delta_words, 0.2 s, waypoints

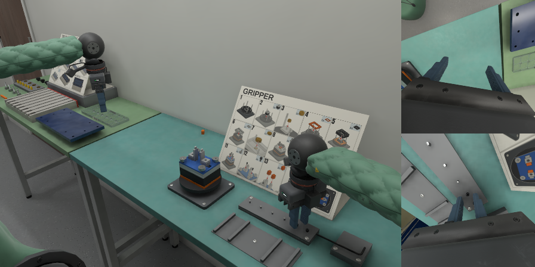R 225 598 635, 0 100 0, 91 1 42, 24. L -378 423 1087, 0 100 0, -29 0 96, 88. Camera 1487, -2 46 89, 100 5 0

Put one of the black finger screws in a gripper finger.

R right 1 down 10 tipaway 0 L right 0
